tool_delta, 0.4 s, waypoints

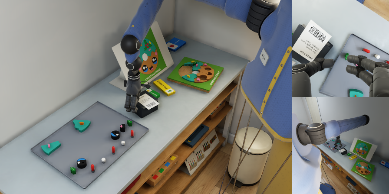R -48 1170 1374, 0 100 -3, -24 -2 -97, 32, tips 0 -28 159, 15 26 160, -15 26 160. Camera 1276, 1 63 78, 100 -1 0

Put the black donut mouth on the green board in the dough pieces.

R466566525498500534501t500500500i500500500m500500500
